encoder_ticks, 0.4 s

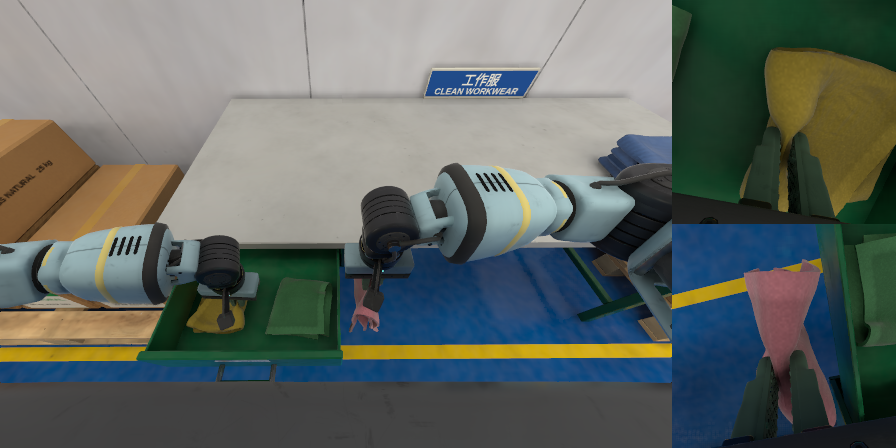R joints 112 27 -96 118 -100 85 -88, 396 -72 816, 0 -1 -100, 0 100 -1, 11. L joints 102 48 -106 116 62 -79 76, 402 244 697, 0 16 -99, -1 99 16, 8. Torso joints 371. Base. Head 0 52. Camera 202 0 1265, 62 0 -79, 0 -100 0
3325,2356,951,3393,906,3014,1046,11,3205,2588,842,3372,2758,1144,2917,8,371,0,0,2048,2048,2640

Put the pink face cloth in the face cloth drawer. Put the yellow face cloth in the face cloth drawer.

3325,2357,952,3393,906,3012,1045,6,3204,2592,847,3375,2762,1152,2914,23,371,0,0,2048,2048,2640
